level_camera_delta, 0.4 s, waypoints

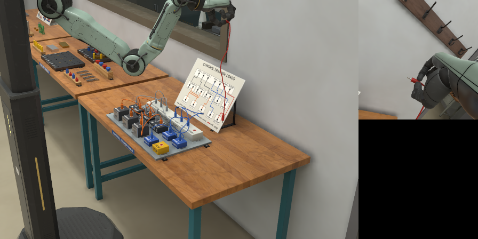R 210 463 1876, 49 85 19, 81 -52 26, 0, tips 25 46 128, 25 70 131, 8 54 76, -13 52 68. Base. Camera 1078, 0 44 90, 100 -1 0

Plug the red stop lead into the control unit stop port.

R544513428502509521501t502515491i502486492m500500500r500500500 B500500500
